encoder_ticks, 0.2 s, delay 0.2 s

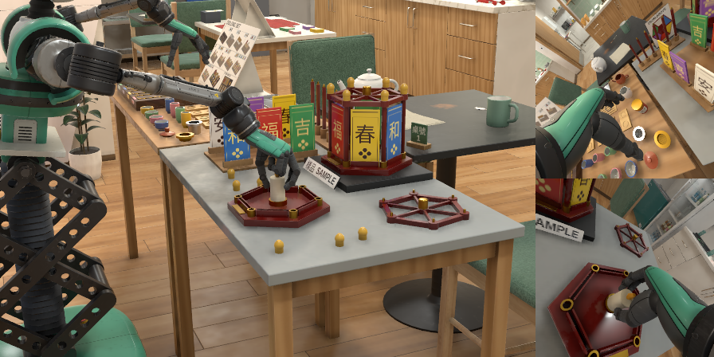R joints -31 98 21 108 51 -51 72, 512 -461 832, 1 -1 -100, 87 -50 2, 32, tips 15 22 124, 25 69 126, 6 70 126, -10 43 55, -22 42 51. L joints 101 74 -76 123 71 -79 50, 500 253 1008, -1 0 -100, -100 0 1, 96, tips 15 12 123, 21 -106 124, 4 -106 125, -13 -107 122, -28 -104 102. Torso joints 204. Base. Camera -77 -2013 1398, 33 89 -32, 94 -35 -3
1696,3169,2293,3274,2632,1470,2868,32,15,22,124,25,69,126,6,70,126,-10,43,55,-22,42,51,3201,2887,1184,3443,2856,1154,2612,96,15,12,123,21,-106,124,4,-106,125,-13,-107,122,-28,-104,102,204,0,0,2048

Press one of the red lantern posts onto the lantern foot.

1695,3169,2293,3273,2632,1471,2868,51,15,13,124,24,79,125,6,80,125,-10,40,61,-22,40,55,3201,2887,1184,3443,2856,1154,2612,96,15,12,123,21,-106,124,4,-106,125,-13,-107,122,-28,-104,102,204,0,0,2048
